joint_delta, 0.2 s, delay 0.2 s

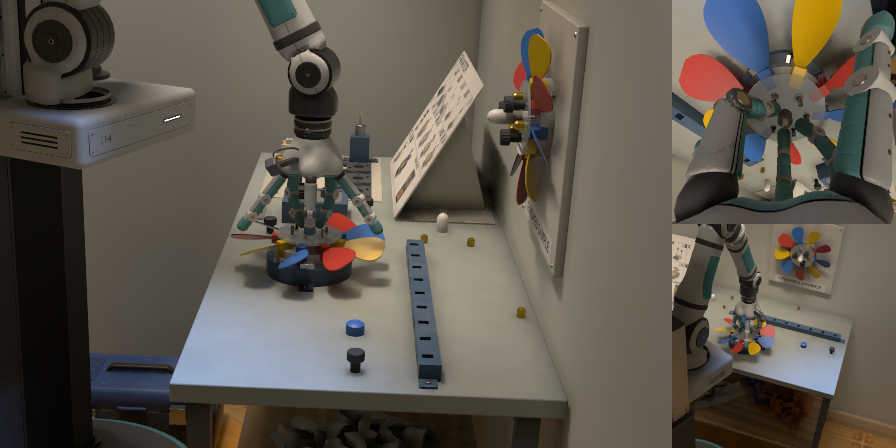R joints -13 23 128 1 29 -103, 455 98 81, -1 1 -100, -43 90 1, 28, tips 0 -20 142, 106 -34 136, 13 18 143, -14 19 143, -107 -35 135. Torso joints 633. Camera 1183 -1358 614, -40 86 -31, 90 43 3

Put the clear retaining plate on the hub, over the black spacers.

R500497501501503500505t500492505i504499496m503504504r497504503l496499496
